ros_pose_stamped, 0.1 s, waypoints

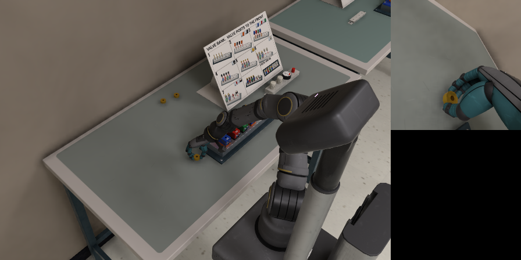R 490 -84 20, 0 0 -100, 80 60 0, 18, tips 13 25 104, 20 55 105, 5 55 104. Base. Camera -187 634 1173, 48 -51 -71, -72 -69 0
pose: {position: {x: 0.4900, y: -0.0840, z: 0.0204}, orientation: {x: -0.446, y: -0.895, z: 0.001, w: 0.000}}
gripper: {position: 0.0177}
thumb: {thumb_x: 0.0127, thumb_y: 0.0247, thumb_z: 0.1037}
index: {index_x: 0.0200, index_y: 0.0554, index_z: 0.1052}
middle: {middle_x: 0.0046, middle_y: 0.0546, middle_z: 0.1044}
base: {forward: 0.0000, left: 0.0000, turn_left: 0.000}

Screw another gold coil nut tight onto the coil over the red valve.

pose: {position: {x: 0.4857, y: -0.1204, z: 0.1101}, orientation: {x: -0.382, y: -0.924, z: 0.001, w: -0.001}}
gripper: {position: 0.0038}
thumb: {thumb_x: 0.0140, thumb_y: 0.0409, thumb_z: 0.0986}
index: {index_x: 0.0184, index_y: 0.0454, index_z: 0.1022}
middle: {middle_x: 0.0046, middle_y: 0.0486, middle_z: 0.1021}
base: {forward: -0.0001, left: -0.0006, turn_left: 0.000}
